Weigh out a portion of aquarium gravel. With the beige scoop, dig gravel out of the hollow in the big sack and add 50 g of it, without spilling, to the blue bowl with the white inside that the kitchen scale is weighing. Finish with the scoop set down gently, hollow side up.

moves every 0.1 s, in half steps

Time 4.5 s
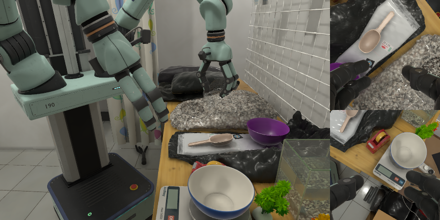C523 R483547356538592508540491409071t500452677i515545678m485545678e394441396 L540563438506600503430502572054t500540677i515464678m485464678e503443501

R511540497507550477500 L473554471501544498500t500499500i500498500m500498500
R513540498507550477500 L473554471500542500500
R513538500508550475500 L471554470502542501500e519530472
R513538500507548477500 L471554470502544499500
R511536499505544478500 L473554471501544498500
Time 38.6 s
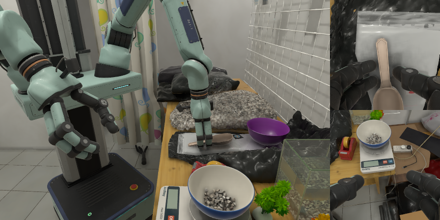C523 R456558350561577482471500404070t500453677i515545678m485545678e356440384 L527608423509600500503500600027t500525676i515476677m485476678e489462455

L500496500t500504500i500490501m500496500
L500492500t500507500i500486501m500493500
L500482500t500510500i500488500m500490500
L500472500t500511500i500492500m500489500
L496460499t500511500i500493500m500489500
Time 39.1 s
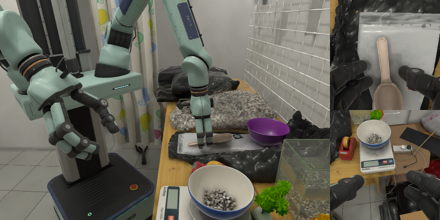C523 R456558350561577482471500404070t500453677i515545678m485545678e356440384 L527604423510600500503500600051t500536676i515460678m485466678e488459457

L489450501t500511500i500492500m500489500
L482440499i500495500m500492500
L475434501i500498500
L469428499
L465424500
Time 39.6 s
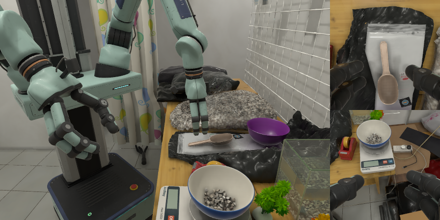C523 R456558350561577482471500404070t500453677i515545678m485545678e356440384 L521588423510600499503501600070t500547676i515454678m485455678e480447463

L466430500
L471440499
L479456500
L485470500
L494486500
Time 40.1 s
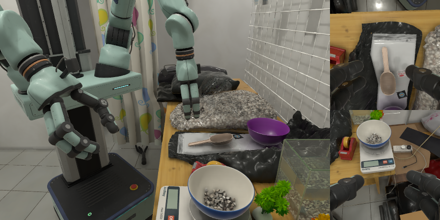C523 R456558350561577482471500404070t500453677i515545678m485545678e356440384 L514574423510600499503500600070t500547676i515454678m485455678e472438470

L498494499
hold
hold
hold
hold
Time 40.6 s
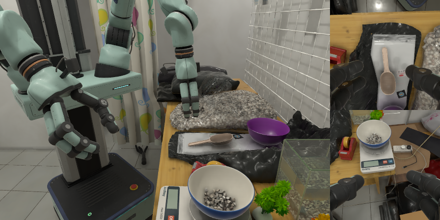C523 R456558350561577482471500404070t500453677i515545678m485545678e356440384 L514573423510600500503500600070t500547676i515454678m485455678e472438471

hold
hold
hold
hold
hold
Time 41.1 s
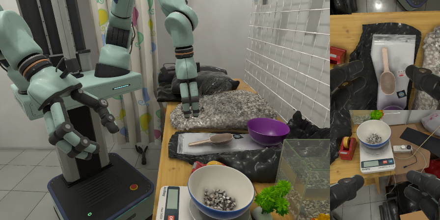C523 R456558350561577482471500404070t500453677i515545678m485545678e356440384 L514573423510600500503500600070t500547676i515454678m485455678e472438471

done
